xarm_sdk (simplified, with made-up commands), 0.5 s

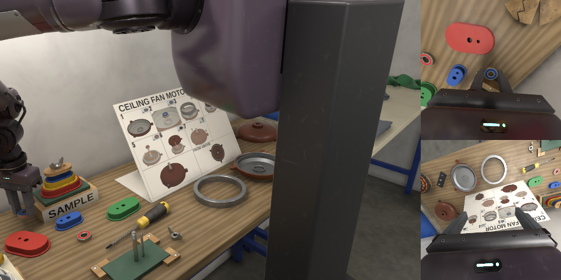R 417 -154 386, 0 0 -100, 0 100 0, 110. L 483 373 52, 0 0 -100, 77 64 0, 31. Base. Camera -384 438 577, 73 -55 -41, -60 -80 1
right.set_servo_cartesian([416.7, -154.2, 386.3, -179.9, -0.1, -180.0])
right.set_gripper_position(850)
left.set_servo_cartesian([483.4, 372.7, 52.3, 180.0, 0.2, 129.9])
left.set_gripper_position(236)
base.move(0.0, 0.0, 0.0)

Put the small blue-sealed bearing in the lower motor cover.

right.set_servo_cartesian([415.9, -154.4, 386.6, -179.9, -0.1, -180.0])
left.set_servo_cartesian([442.1, 291.7, 138.4, 180.0, 0.1, 129.8])
left.set_gripper_position(0)
base.move(0.1, 0.2, 0.0)
